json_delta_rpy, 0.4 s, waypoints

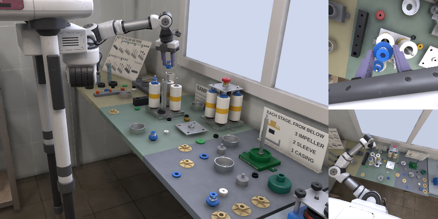R 730 185 254, 18 10 -98, 50 -87 0, 39. Base. Camera -38 -1109 588, 47 80 -36, 87 -49 4

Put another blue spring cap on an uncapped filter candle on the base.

{"arm": {"position": {"x": 1.6, "y": -1.8, "z": -38.4}, "grip": 0.32}, "base": {"forward": -0.1, "left": 0.2, "turn_left": 0.0}}
